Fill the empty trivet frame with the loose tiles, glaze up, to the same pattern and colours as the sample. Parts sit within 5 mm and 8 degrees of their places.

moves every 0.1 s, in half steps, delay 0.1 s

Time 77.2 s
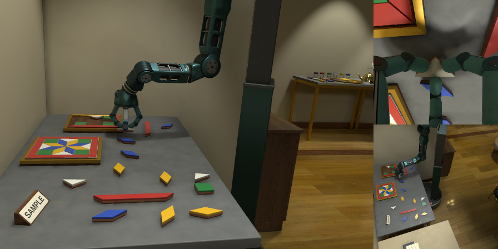C515 R446594571500600500593500462022t500480636i516509637m483510636e522530591

R431486540500496500500
R409494551500494500500
R397502554502494500500
R401506551502496500500
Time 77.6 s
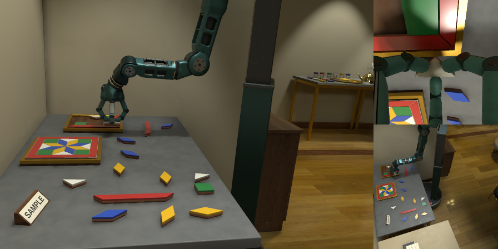C515 R424593582501600500594499466022t500480636i516509637m483510636e507527589

R414506544500496502500
R441506532
R467504518
R485500507
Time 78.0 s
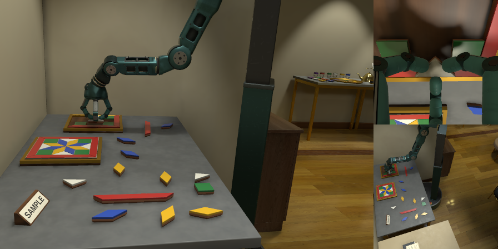C515 R413594588500600500595500468022t500480636i516509637m483510636e494523590

hold
hold
hold
R500504502
R500508502
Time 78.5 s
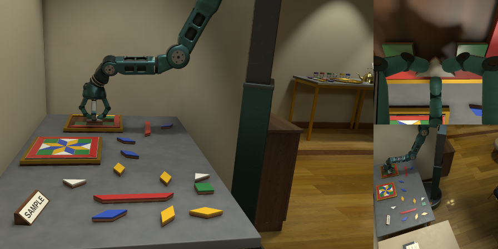C515 R413594589500600500595500468022t500480636i516509637m483510636e494523590

R500512502
R500514500
R500516498
R502516498
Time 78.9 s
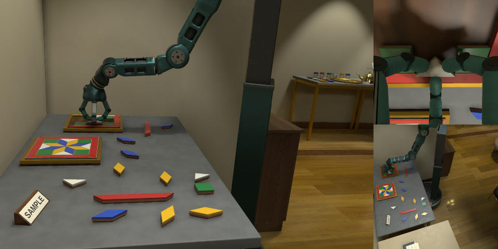C515 R413597589500600500595500468022t500480636i516509637m483510636e493522590

hold
R500502498
hold
hold
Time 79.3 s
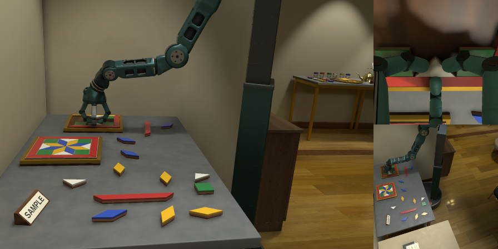C515 R413598588500600500595500468022t500480636i516509637m483510636e492522589

Rt500505497i492496495m507496496
Rt500502499i497498498m502499499
Rt500499500i501500500m499500500
Rt500498500i501501500m499501500
Rt500497500i502501500m498501500
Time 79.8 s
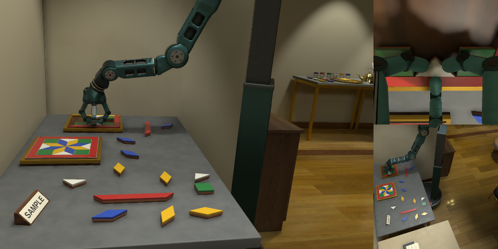C515 R413598588500600500595500468023t500479636i517510637m483510636e492522589

Rt500496500i505503500m496502500
Ri504502500
hold
hold
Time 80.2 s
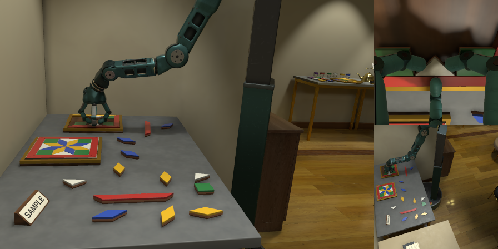C515 R413598588500600500595500468032t500475636i521512637m479512636e492522589

hold
Ri500500499
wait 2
R500484500t500498500i502501500m498501500
R502470500t500492500i507504500m493504500
R508474490500498500500
R516486478500496498500
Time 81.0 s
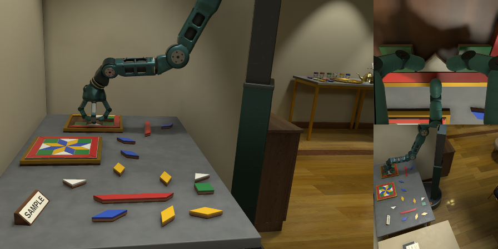C515 R413594588500600500595500468041t500470636i525514636m475514636e495523589

R527492457500496500500
R541496437500494500500
R552498423500490500500
R558500413500490500500
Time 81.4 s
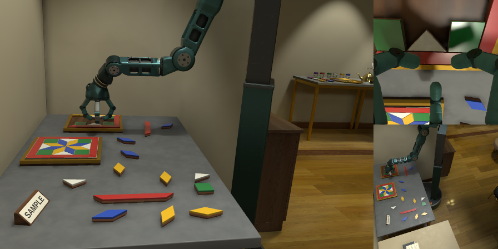C515 R420593577500600500596500472048t500467636i528516636m472516636e502526587

R561500408500490498500
R561500408500488498500
R559500409498488500500
R561502408498488498500
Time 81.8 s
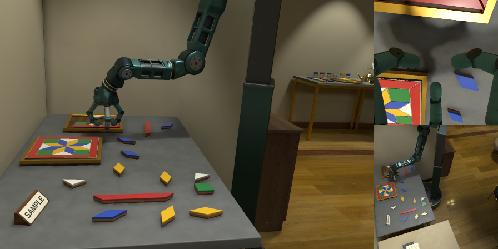C515 R434592557500600501598500480048t500467636i528516636m472516636e510527583

R561500406500488498500
R561502408500490498500
R561506408498490498500
R559512409498488500500
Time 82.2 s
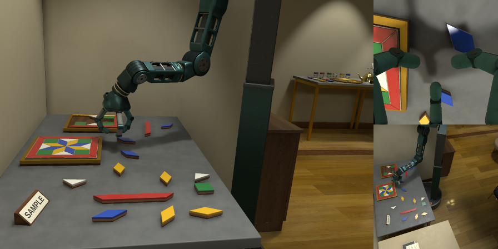C515 R449593534500600500599500490048t500467636i528516636m472516636e513527578

R553518418500490500500
R546522430500492498500
R532520450500494498500
R520514471498496498500
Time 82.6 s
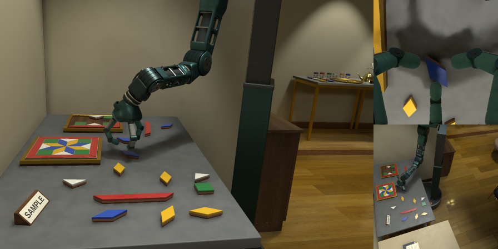C515 R458597520500600501600500496048t500467636i528516636m472516636e513525571

R510506488
hold
R500500502500500500500
hold
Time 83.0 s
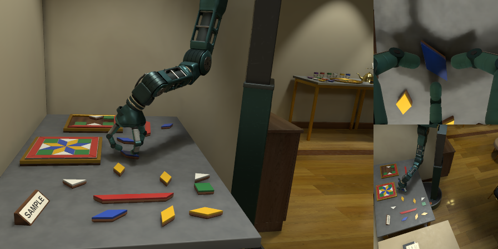C515 R460598517500600500600500497048t500467636i528516636m472516636e513525570

R500502500t500503500i498499500m502499500
R498510500t500508500i493496500m507496500
R498518500t500501500i499499500m501499500
R498514500t500503499i495497498m505497498
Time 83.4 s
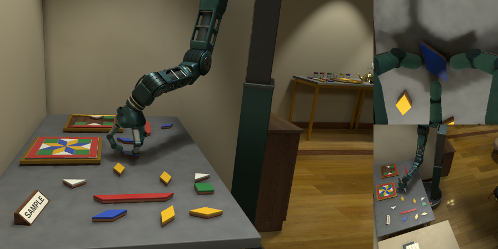C515 R460600517500600500600500497039t500472636i524514636m476514637e512525570

R498506500t500504500i497498500m503498500
Rt500504501
R500504502i497498501m503498501
Rt500502501
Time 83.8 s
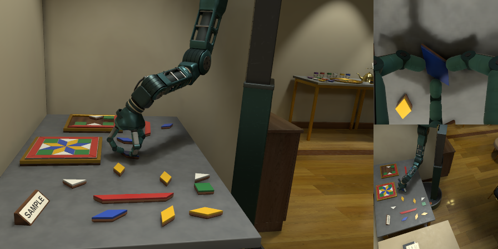C515 R460601517500600500600500497031t500476635i521512636m480512635e512525570

Rt500498500i499499499m500500501
Rt500500499i496497497m502499499
Rt500502498i492496495m505497497
Rt500504499i492495495m506497497
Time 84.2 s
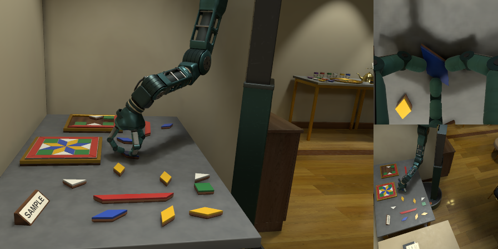C515 R460601517500600500600500497028t500477634i520512636m482511634e512525570

R500496500t500505499i492495496m506497498
R500488500t500504500i494496497m504498499
R500480498t500498503i505503504m495503504
R500472502
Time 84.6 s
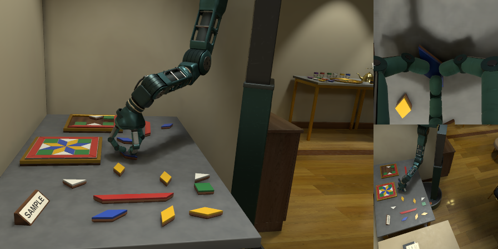C515 R460599517500600500600500497013t500482633i512507632m488507632e513525570

R496470509500502500500m494503504
R494484512
R497496505
hold
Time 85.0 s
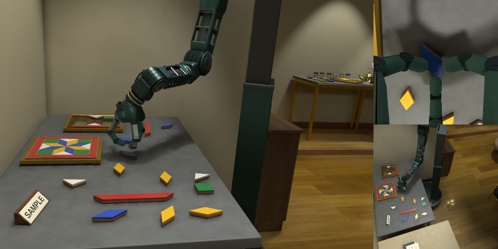C515 R459595519500600500600500496026t500479636i518511636m482511636e513526572

R500500500t500499500i501501500m499501500
R500502500t500493500i506503500m494503500
R499502496500502500500t500489500i509505500m491505500
R498502490500506500500m492505500
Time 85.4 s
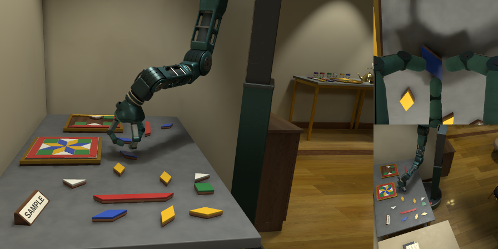C515 R459595518500600500600500495038t500472636i523513636m477513636e513526572

R499502486500510502500
R499502488500508502500
R500502492500504500500i501501500
hold
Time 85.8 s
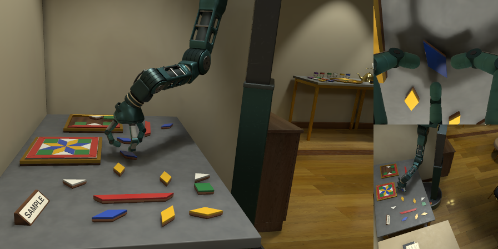C515 R459596516500600500600500490048t500467636i528516636m472516636e512525569

R500500500500502500500
hold
hold
R502506500
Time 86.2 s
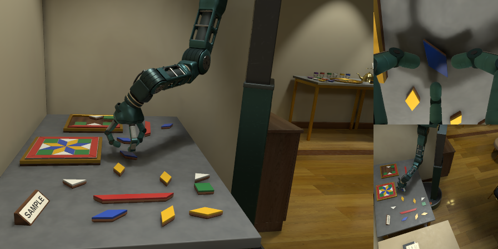C515 R459596516500600500599500489048t500467636i528516636m472516637e512524568

R502512500
R500520500
R500526500
R500520500
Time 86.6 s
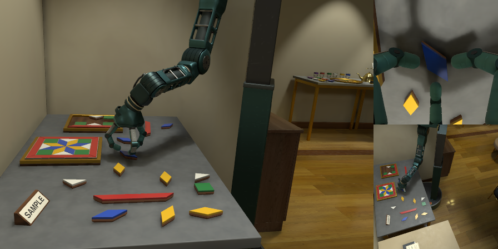C515 R459600516500600500599500489048t500467636i528516636m472516637e511524567

R500512498
R500506500
hold
hold
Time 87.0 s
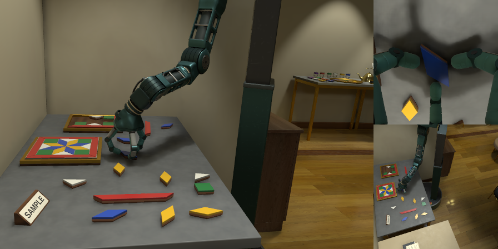C515 R459602516500600500599500489048t500467636i528516636m472516637e511524567

R500500500t500506500i495497500m505497500
Rt500511500i491495500m509495500
Rt500501499i498499499m502499499
Rt500501500i499499500m501499500
Ri498499499m502499499
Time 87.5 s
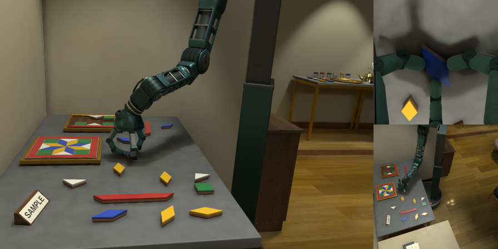C515 R459602516500600500599500489038t500472636i524514636m476514636e511524567

Rt500505499i494496498m506496498
Rt500506497i491495496m509495496
Rt500506497i491495495m509495495
Rt500504498i493496497m506497497
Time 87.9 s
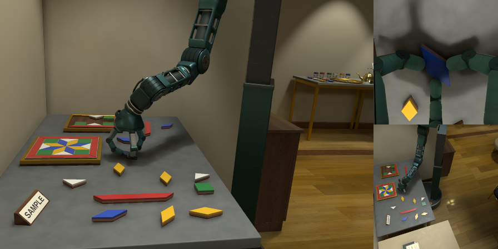C515 R459602516500600500599500489034t500475636i522513636m479512636e511524567

hold
hold
R500494500
R500488500500500498500
R500478500
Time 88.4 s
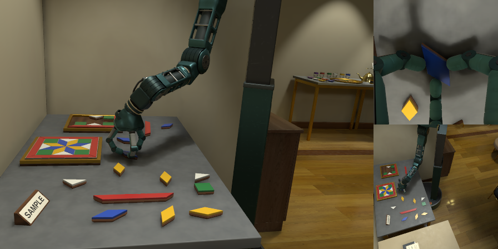C515 R459600516500600500599500489033t500475636i523513637m480512636e511524567

R498472502i492495495
R494470512
R487474525500502500500m505498497
R472480547500506500500m505498497
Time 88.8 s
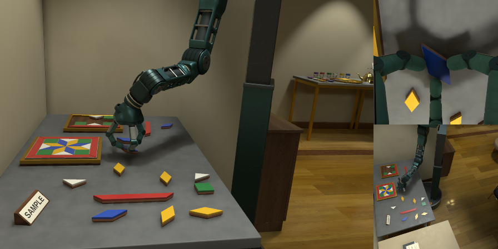C515 R458595517500600500599500489033t500475636i523513637m480512636e512525570

R458486569500510500500i491495494m506498497
R450494589500512500500m506498497
R444498599500512500500m506498497
R441500601502512500500i490494494m506498497
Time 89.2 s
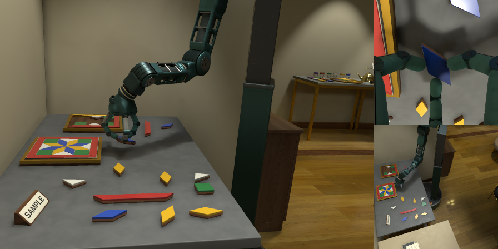C515 R449592534501600499598499482033t500475636i523513637m480512636e512527578

R443500603502514502500t500504498m506498497
R443500601500514502500m507497497
R443500601500514502500m507497496
R443500603502514502500m507497496
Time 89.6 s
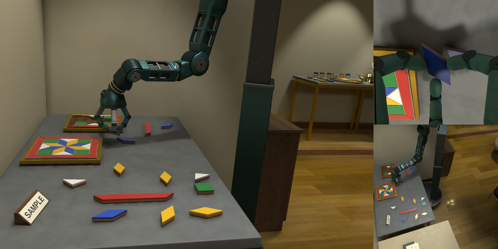C515 R436592556501600499596499471033t500475636i523513637m480512636e509527584

R441500603502514500500m507498496
R441500601500514500500m507498496
R445504601500512502500i490494493m507498496
R449506591502512502500m507498496
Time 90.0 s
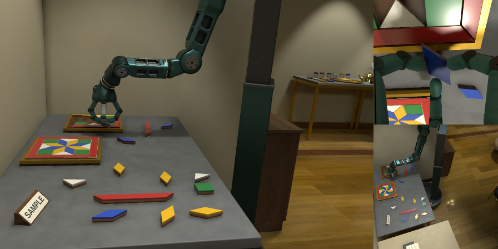C515 R423593579501600499592499461033t500475636i523513637m480512636e502526588

R456506578502510502500m507498496
R469504554m507498496
R483504533500504500500m507498496
R493502514m508498496
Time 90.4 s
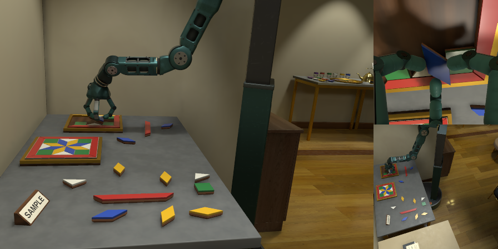C515 R415594594500600500590499456033t500475636i523513636m480512636e494523591

Rm507498496
R500498500502500502500m507498496
Rm507498496
Rm507499496
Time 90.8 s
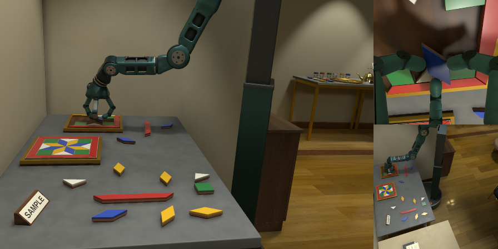C515 R414594595500600500589500455033t500475636i523513636m480512636e494523591

Ri490493493m507499496
Rm507499496
R500500498m507499497
Rm507499497
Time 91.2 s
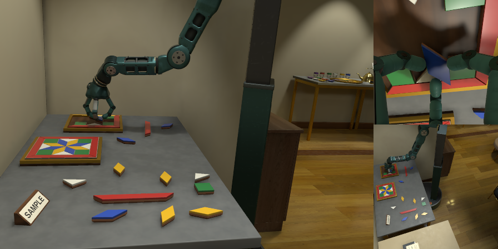C515 R414594595500600500589500455033t500475636i523513636m480512636e494523591

Rm507499497
Rm507499497
Rm507499497
Rm507499497
R500500500m507499497
R502504498i489493493m507499497
R502508498i489493493m507499497
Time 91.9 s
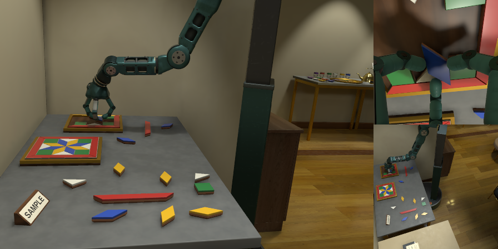C515 R414595595500600500589500455033t500475636i523513636m480512636e494523591

R502512498i489493493m507499497
R502514498i489493493m507499497
R501514496m507500497
R501510496m507500497
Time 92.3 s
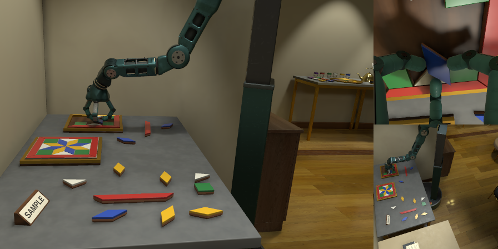C515 R414598594500600500589500455033t500475636i523513636m480512636e494523591

Rm507500497
Rm507500497
Rm507500497
Rm507500497
Rt500502500i494496497m504500499
Rt500500501i499500500m501500500
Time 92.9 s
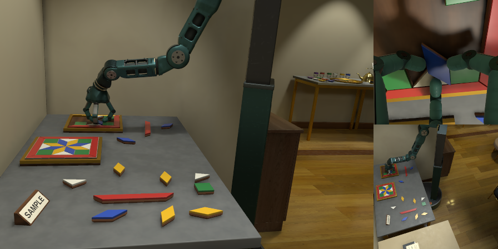C515 R415598594500600500589500455033t500475636i523513637m480512636e494523591

Rt500499500i501500500m499501500
Rt500498499i502501500m498501500
Rt500497499i503502500m497502500
Rt500494500i504502500m494503500
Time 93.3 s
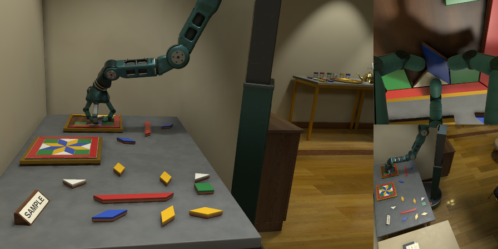C515 R415598594500600500589500455037t500474636i524514637m478513636e494523591

hold
hold
hold
hold
hold
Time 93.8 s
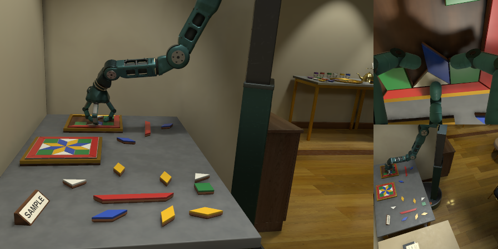C515 R415598594500600500589500455046t500469636i527516637m473515636e494523591

hold
R500480500t500499501i501501500m499501501
R502462498498500500500
R510458492498498500500t500499500
R520462481500494500500
